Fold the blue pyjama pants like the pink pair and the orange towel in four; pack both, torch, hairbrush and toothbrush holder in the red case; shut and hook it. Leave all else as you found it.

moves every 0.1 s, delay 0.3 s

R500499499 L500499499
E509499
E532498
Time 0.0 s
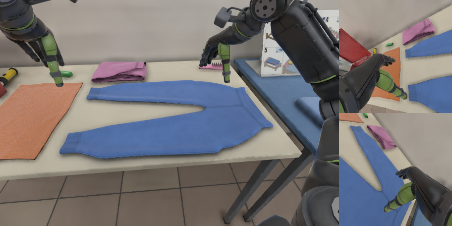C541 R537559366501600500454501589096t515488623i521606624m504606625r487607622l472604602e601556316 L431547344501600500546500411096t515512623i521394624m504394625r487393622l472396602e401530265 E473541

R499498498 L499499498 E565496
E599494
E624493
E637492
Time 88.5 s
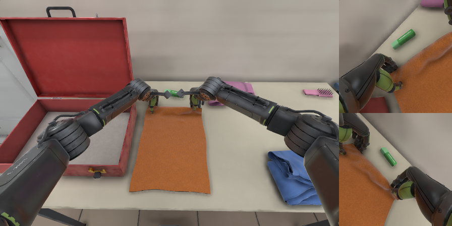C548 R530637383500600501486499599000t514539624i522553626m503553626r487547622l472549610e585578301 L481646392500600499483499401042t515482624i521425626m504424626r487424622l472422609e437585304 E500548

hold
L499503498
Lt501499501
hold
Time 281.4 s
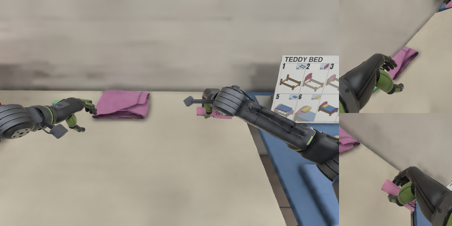C548 R537617358501599517502483599034t516518624i520568626m504567625r488572621l473565609e603586287 L427612343509596525466526410056t515488624i521418625m504418625r488417621l472415609e370558249 E500548

R501499499
hold
hold
B500504500
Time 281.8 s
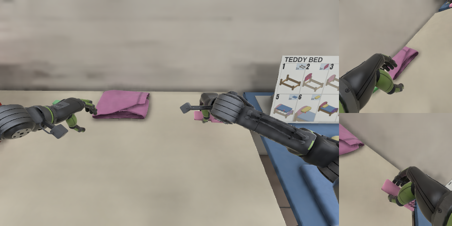C548 R535617354501598517501483598034t515518624i520568626m504568625r488572621l472565609e603586287 L427612343509596525466526410056t515488624i521418625m504418625r488417621l472415609e370558249 E500548

B500513500
B500523500
B500533500
B500541500
Ri500486496l501499500 B500548500
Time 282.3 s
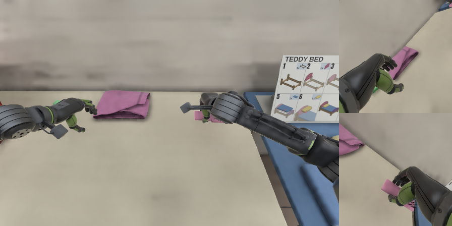C548 R534617354500598517501483598034t515518624i520568626m504568625r488572621l472565609e601586287 L427612343508597525466526410056t515488624i521418625m504418625r488417621l472415609e368558249 E500548

B500553500
B500557499
B500559499
B500560500
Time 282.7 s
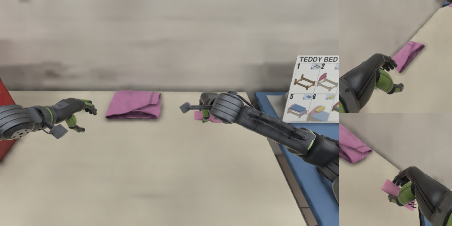C548 R534617354500598517501483598034t515518624i520568626m504568625r488572621l472565609e599586287 L427612343509596525466526410056t515488624i521418625m504418625r488417621l472415609e366558249 E500548

B500558500
B500555500
B500550500
B500544500
